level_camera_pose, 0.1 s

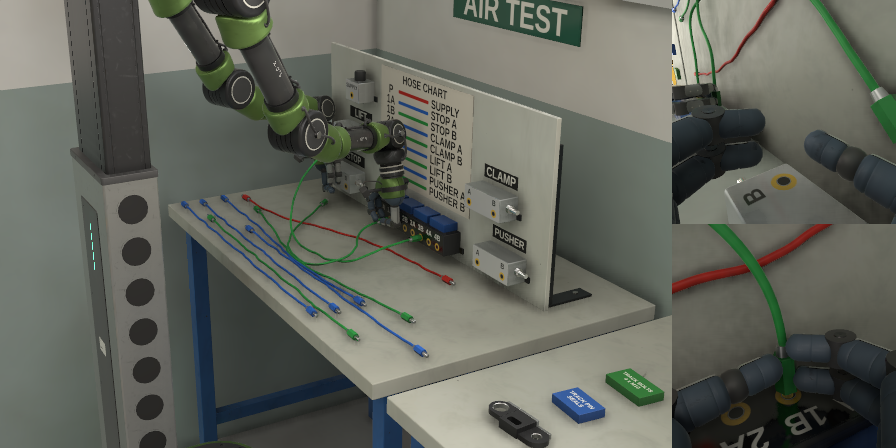R 103 889 2375, -21 91 35, -47 -41 78, 4, tips 0 -10 128, 12 10 131, -12 13 131. L -15 866 2580, 24 57 -79, -15 82 55, 24, tips 0 21 129, 12 -20 131, -12 -20 131. Base. Camera 1776, 0 35 94, 100 1 0
R526722844479591535453459578004t500500500i500500500m500500500 L496717895524557421485582555024t500500500i500500500m500500500 B500500500

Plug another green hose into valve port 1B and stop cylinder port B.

R529722846479591535454459579000t500510494i500489493m500488493 L497716896521558421486582556024t500499500m500500501
